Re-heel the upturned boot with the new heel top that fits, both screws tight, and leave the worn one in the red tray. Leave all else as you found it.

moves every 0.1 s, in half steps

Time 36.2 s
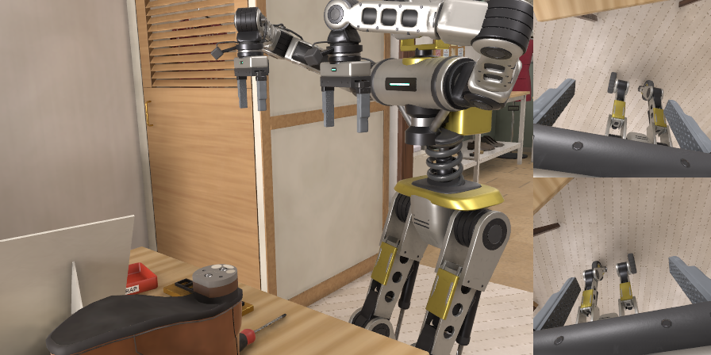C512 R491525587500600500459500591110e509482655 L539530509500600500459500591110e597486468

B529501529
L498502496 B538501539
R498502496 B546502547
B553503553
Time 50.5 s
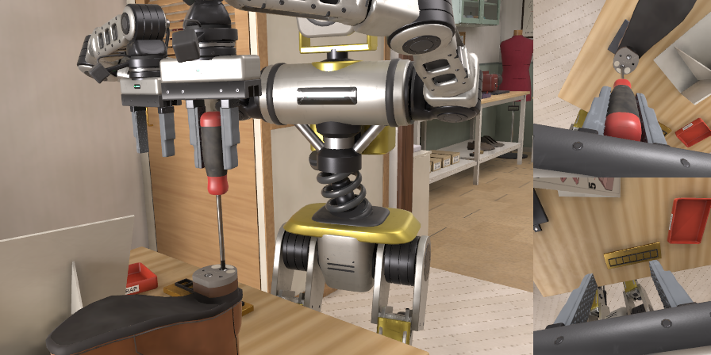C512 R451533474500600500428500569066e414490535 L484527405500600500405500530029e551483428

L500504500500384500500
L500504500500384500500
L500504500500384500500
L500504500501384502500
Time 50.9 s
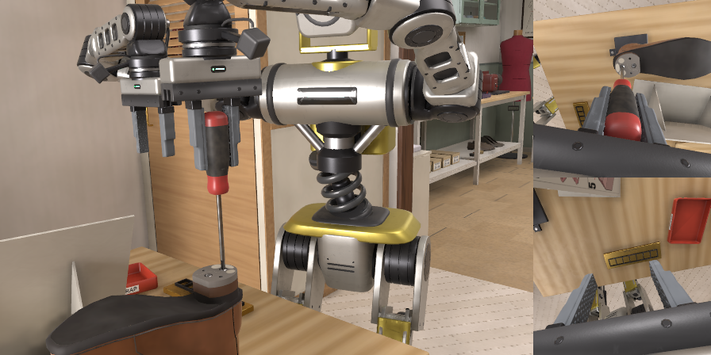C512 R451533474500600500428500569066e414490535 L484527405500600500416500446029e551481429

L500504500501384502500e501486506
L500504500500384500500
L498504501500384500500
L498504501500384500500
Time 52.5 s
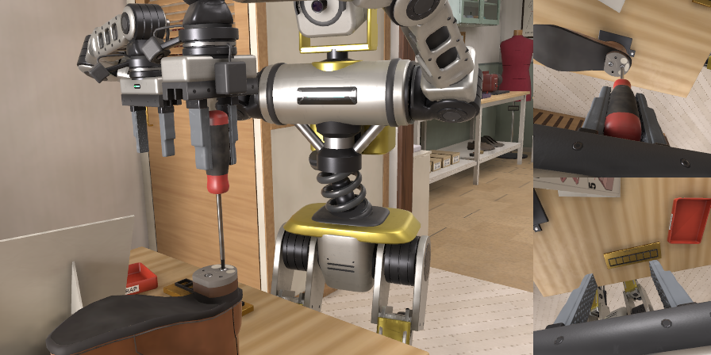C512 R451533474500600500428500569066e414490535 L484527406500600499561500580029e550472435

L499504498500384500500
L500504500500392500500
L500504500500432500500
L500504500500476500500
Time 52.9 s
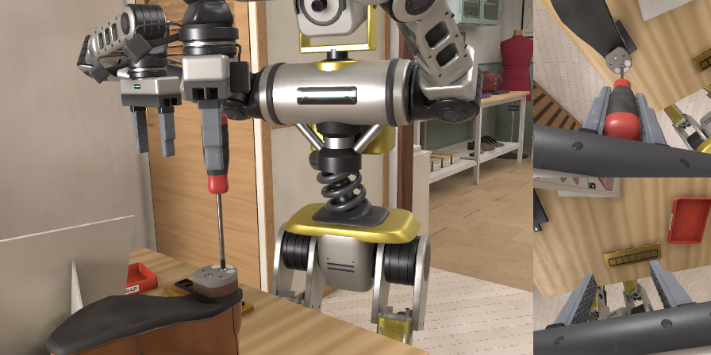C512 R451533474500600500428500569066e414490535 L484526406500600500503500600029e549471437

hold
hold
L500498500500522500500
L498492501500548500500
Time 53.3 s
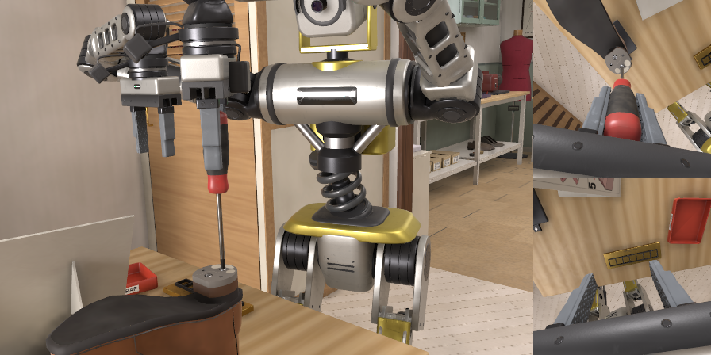C512 R451533474500600500428500569066e414490535 L484526406500600500514500599029e549471437

L500492500500578500500
L500496500500604500500
L500498500500614500500
L500498500500616500500
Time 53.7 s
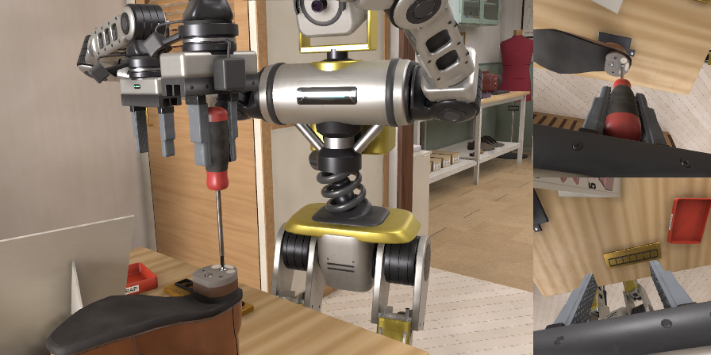C512 R451533474500600500428500569066e414490535 L484525406500600500579500561029e550473434

L500500500500618500500
L501500502500618500500
L500500500500616500500
L502500499500616500500e502506495
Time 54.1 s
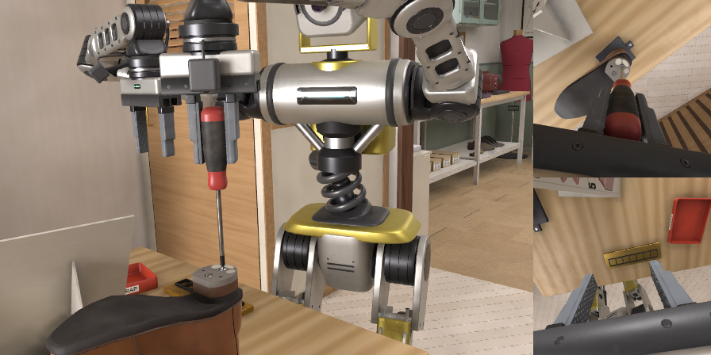C512 R451533474500600500428500569066e414490535 L484525406500600500597500476029e551476432

L502500499500618500500
L500498500498618501500
L500500500500618500500
L500500500500616500500
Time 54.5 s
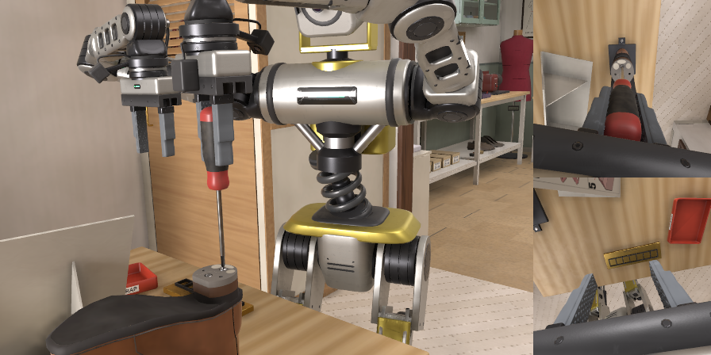C512 R451533474500600500428500569066e414490535 L484525406500600500542500409029e551478430

L500500500500616500500
L500500500500618500500
L500500500500618500500
L499500498500618500500
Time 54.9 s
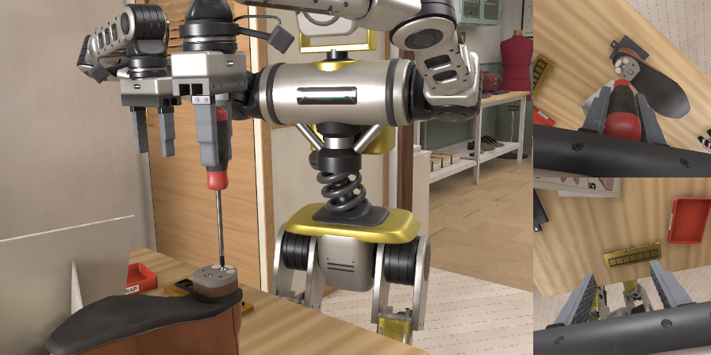C512 R451533474500600500428500569066e414490535 L484525406500600500466500406029e552481428

L500500500500618500500
L500500500500616500500e495504498
L500500500500616500500
L498500501500612500500
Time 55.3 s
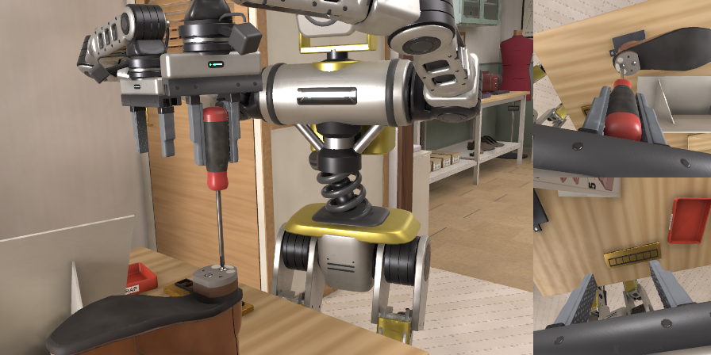C512 R451533474500600500428500569066e414490535 L484525405500600500405500467029e551483428

L500506500499590498500
L500510500499552498500
L500508500500482500500
L500504500500418500500
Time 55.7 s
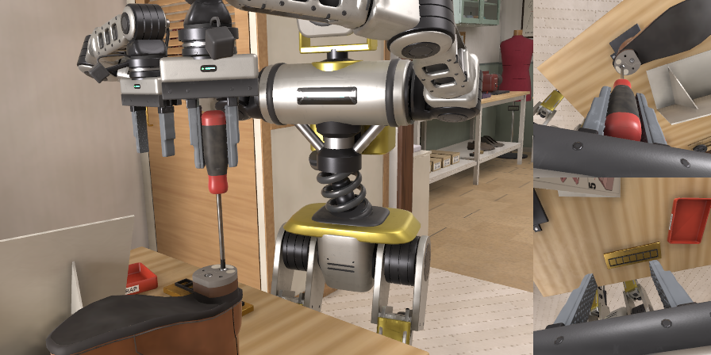C512 R451533474500600500428500569066e414490535 L484526405500600500400500500029e551485427

L500504500500388500500
L500504500500382500500
L500504500500382500500e504486507
L500504500500382500500
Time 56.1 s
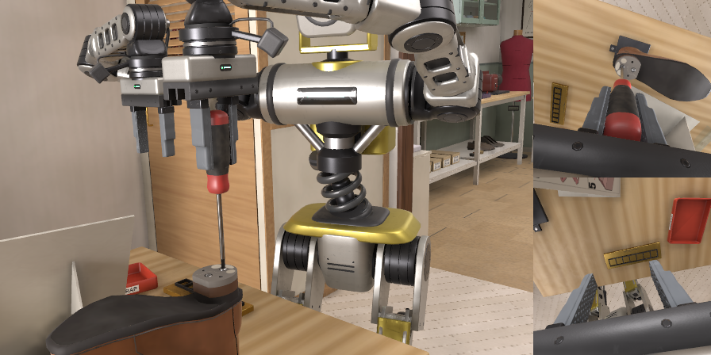C512 R451533474500600500428500569066e414490535 L484526405500600500443500418029e551482428

L498504501500382500500
L498504501500382500500
L500504500500380500500
L500504500500380500500
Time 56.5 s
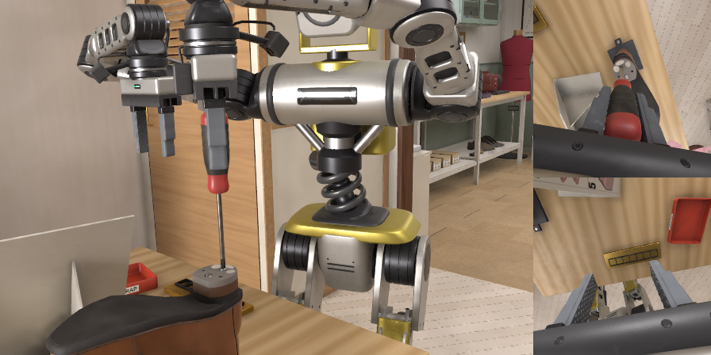C512 R451533474500600500428500569066e414490535 L484526406500600500527500404029e551480429

L498504501500382500500
L498504501500382500500e500484509
L498504501500382500500
L498504501500382500500
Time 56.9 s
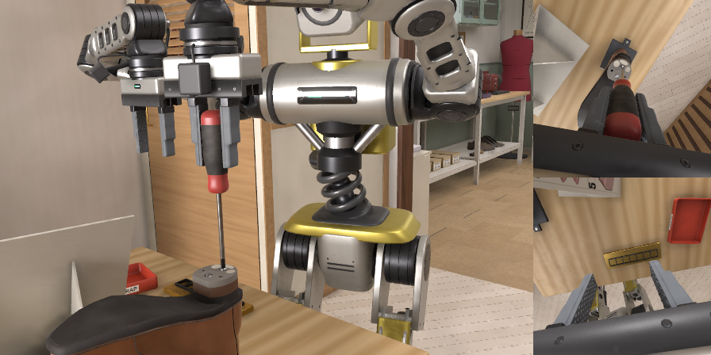C512 R451533474500600500428500569066e414490535 L484526406500600500592500460029e551477431

L498504501500382500500
L498504501500382500500
L498504501500384500500
L500504500500384500500e494486515
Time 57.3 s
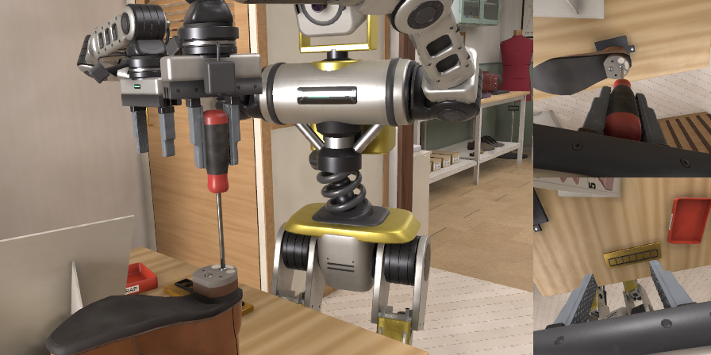C512 R451533474500600500428500569066e414490535 L484526406500600500589500546029e551475433

L500504500500382500500
L498504501500382500500
L497504499500382500500
L499504498500390500500
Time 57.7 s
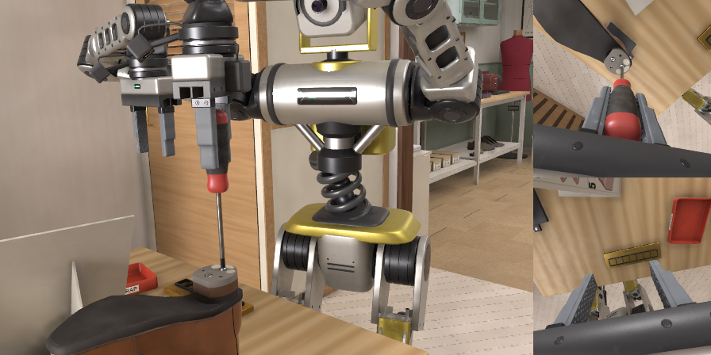C512 R451533474500600500428500569066e414490535 L484526406500600499531501595029e549472436

L500504500500432500500
L500504500500476500500
hold
hold
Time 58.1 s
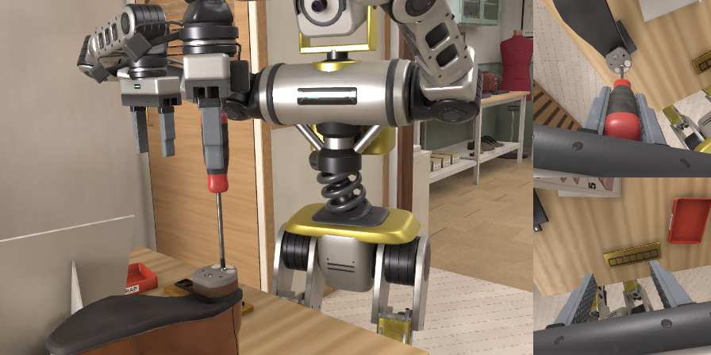C512 R451533474500600500428500569066e414490535 L484526406500600500502500600029e549471437

L500498500500522500500
L500492500500548500500
L500492500500578500500
L500496500500604500500
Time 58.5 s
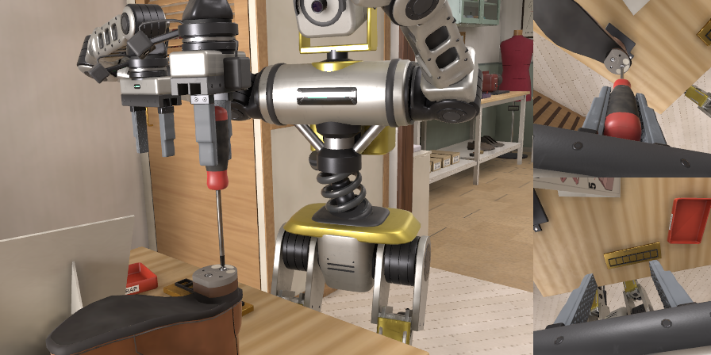C512 R451533474500600500428500569066e414490535 L484525406500600500546500589029e549472436

L500498500500616500500e502508492
L500500500500618500500
L500498500500616500500
L500498500500616500500
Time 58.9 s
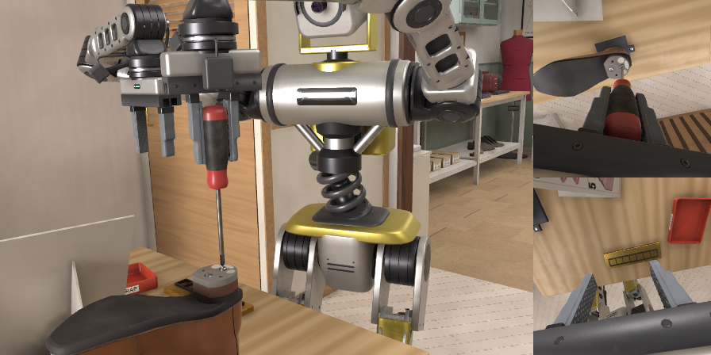C512 R451533474500600500428500569066e414490535 L484525406500600500598500521029e550475433

L500500500500618500500
L502500499500618500500
L502500499500616500500
L500500500500616500500
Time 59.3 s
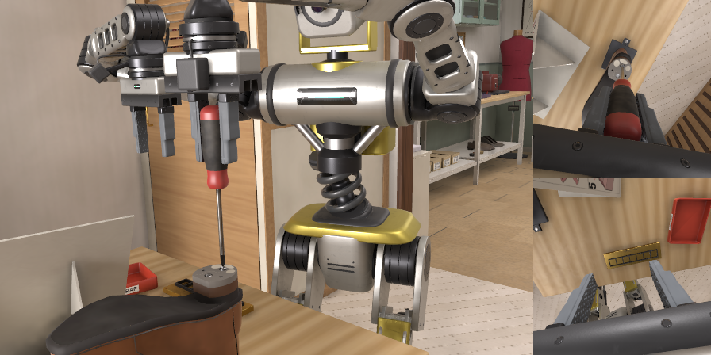C512 R451533474500600500428500569066e414490535 L484525406500600500577500437029e551478431

L500500500500618500500e502506495
L500500500500618500500
L500500500500618500500
L500500500500618500500
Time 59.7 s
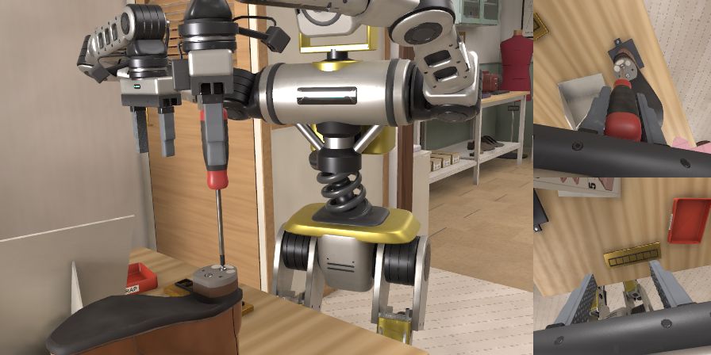C512 R451533474500600500428500569066e414490535 L484525406500600500499500400029e551480429

L499500498500616500500
L500500500500616500500
L500500500500618500500
L500500500500618500500
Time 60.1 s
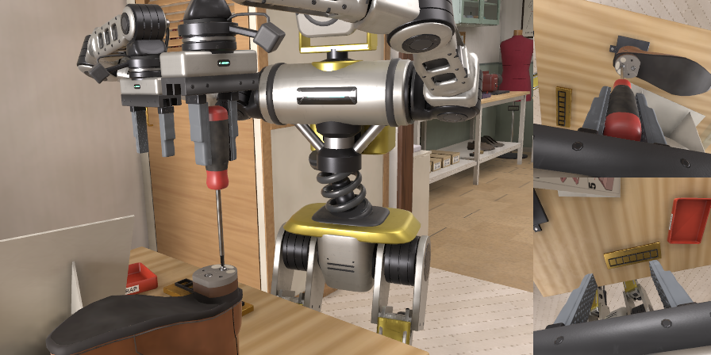C512 R451533474500600500428500569066e414490535 L484525405500600500421500438029e551482428

L500498500500618500500
L500500500500612500500e497502499
L500506500500588500500
L500510500500552500500
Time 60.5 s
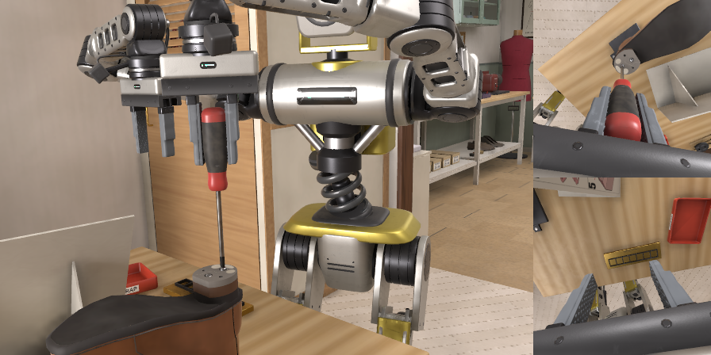C512 R451533474500600500428500569066e414490535 L484526405500600500400500507029e551484427

L500508500500482500500
L500504500500418500500
L498504501500388500500
L498504501500382500500
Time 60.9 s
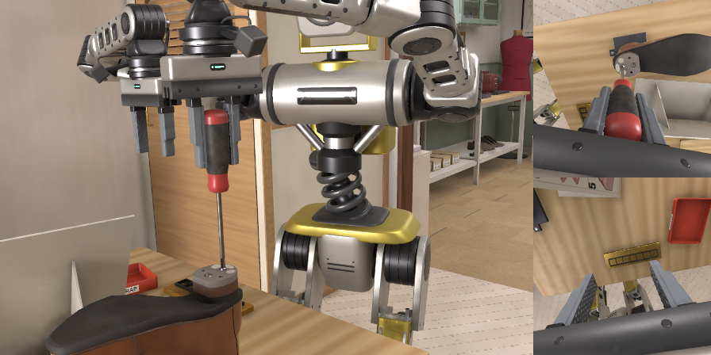C512 R451533474500600500428500569066e414490535 L484526405500600500408500460029e551483427

L500504500500382500500
L500504500500382500500
L500504500500382500500e501486506
L498504501500382500500
